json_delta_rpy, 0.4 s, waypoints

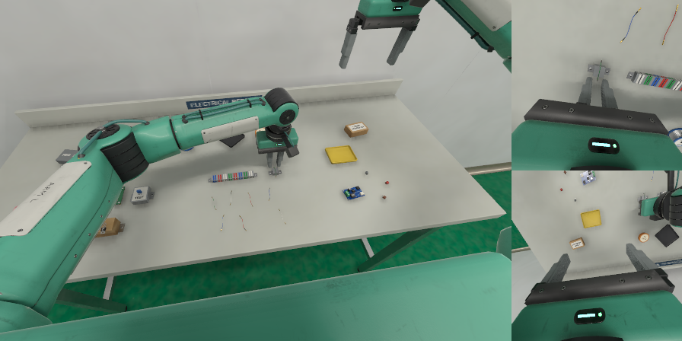R 600 -349 310, 0 0 -100, 0 100 0, 110. L 557 -135 24, 0 1 -100, -1 100 1, 18. Camera 130 -13 551, 61 -9 -79, -15 -99 0

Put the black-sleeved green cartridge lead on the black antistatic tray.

{"right": {"position": {"x": -0.1, "y": 0.0, "z": 0.3}, "rotation": {"roll": 0.0, "pitch": -0.1, "yaw": 0.0}}, "left": {"position": {"x": 0.1, "y": 0.4, "z": -5.7}, "rotation": {"roll": -0.2, "pitch": -0.1, "yaw": 0.0}}}
